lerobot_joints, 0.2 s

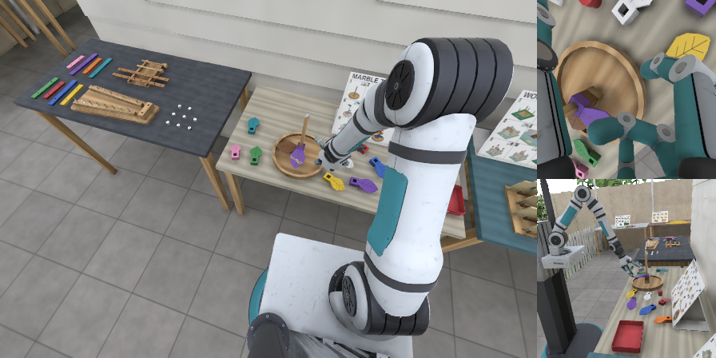R joints -12 33 127 -124 12 -17, 568 68 875, 47 -8 -88, -77 45 -45, 93, tips 0 -107 139, 35 -12 147, -12 -17 93, -22 30 146, -97 -32 140. Torso joints 721. Camera 6 202 1649, 47 11 -88, 23 -97 0
{"j1.pos": -12.5, "j2.pos": 32.8, "j3.pos": 127.4, "j4.pos": -124.4, "j5.pos": 12.2, "j6.pos": -17.2, "grip.pos": 59, "thumb_x.pos": 0.0, "thumb_y.pos": -106.6, "thumb_z.pos": 138.6, "index_x.pos": 35.0, "index_y.pos": -11.6, "index_z.pos": 146.9, "middle_x.pos": -12.0, "middle_y.pos": -16.8, "middle_z.pos": 92.8, "ring_x.pos": -21.8, "ring_y.pos": 29.7, "ring_z.pos": 146.4, "little_x.pos": -97.5, "little_y.pos": -31.5, "little_z.pos": 140.2, "t1.pos": 721.1}

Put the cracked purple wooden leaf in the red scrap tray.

{"j1.pos": -21.8, "j2.pos": 33.9, "j3.pos": 129.8, "j4.pos": -129.1, "j5.pos": 23.1, "j6.pos": -1.5, "grip.pos": 59, "thumb_x.pos": 0.0, "thumb_y.pos": -106.3, "thumb_z.pos": 138.8, "index_x.pos": 35.1, "index_y.pos": -11.6, "index_z.pos": 146.9, "middle_x.pos": -11.9, "middle_y.pos": -16.8, "middle_z.pos": 92.8, "ring_x.pos": -22.5, "ring_y.pos": 30.0, "ring_z.pos": 146.4, "little_x.pos": -97.4, "little_y.pos": -31.5, "little_z.pos": 140.3, "t1.pos": 721.0}
